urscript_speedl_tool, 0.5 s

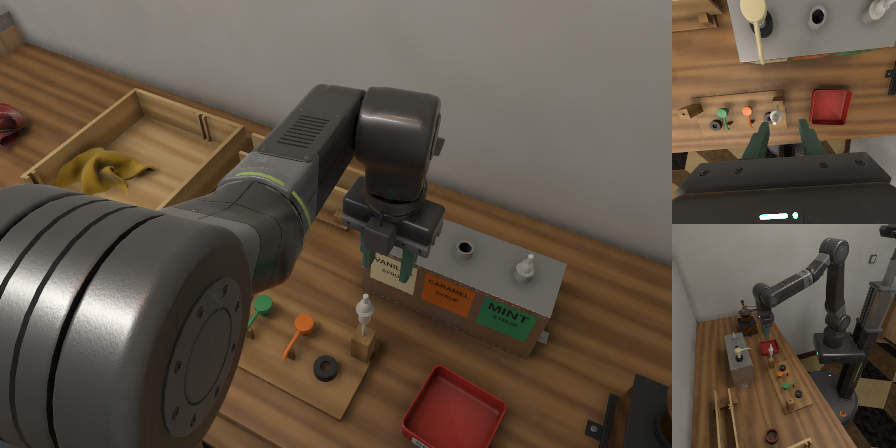R 61 559 408, 0 100 0, 88 0 -48, 42. Camera 805, -1 76 65, 100 1 0

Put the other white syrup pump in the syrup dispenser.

speedl(in_tool([-0.031, -0.033, 0.068, 0.00, 0.00, 0.00]), a=5)
rq_move(158)
